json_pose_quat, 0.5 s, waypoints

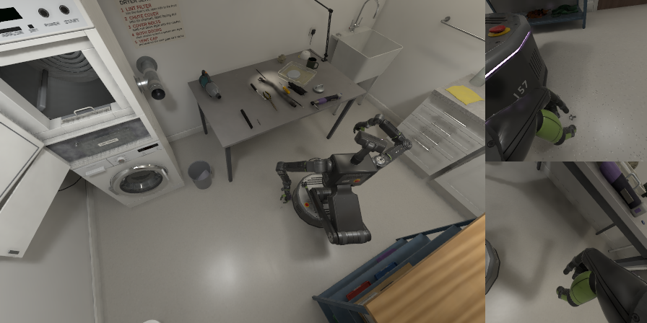R 401 -259 690, -19 -14 -97, 82 52 -23, 15, tips 15 26 124, 15 69 126, 6 44 75, -10 40 66, -21 39 60. L 20 374 124, -16 45 -88, 77 62 17, 14, tips 16 -26 124, 15 -68 125, 6 -43 74, -10 -40 66, -22 -39 60. Base. Camera -634 855 1965, 53 -5 -85, -7 -100 1
{"right": {"position": [0.401, -0.259, 0.690], "rotation": [0.051, -0.481, -0.869, 0.106], "gripper": 0.015, "thumb": [0.015, 0.026, 0.124], "index": [0.015, 0.069, 0.126], "middle": [0.006, 0.044, 0.075], "ring": [-0.010, 0.040, 0.066], "little": [-0.021, 0.039, 0.060]}, "left": {"position": [0.020, 0.374, 0.124], "rotation": [0.173, -0.401, -0.882, -0.176], "gripper": 0.014, "thumb": [0.016, -0.026, 0.124], "index": [0.015, -0.068, 0.125], "middle": [0.006, -0.043, 0.074], "ring": [-0.010, -0.040, 0.066], "little": [-0.022, -0.039, 0.060]}, "base": [0.000, 0.000, 0.000]}

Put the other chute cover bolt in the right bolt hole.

{"right": {"thumb": [0.014, 0.026, 0.124], "little": [-0.022, 0.039, 0.059]}, "left": {"position": [-0.003, 0.360, 0.051], "rotation": [0.178, -0.405, -0.880, -0.176], "gripper": 0.015, "index": [0.015, -0.067, 0.125], "ring": [-0.010, -0.040, 0.065]}}
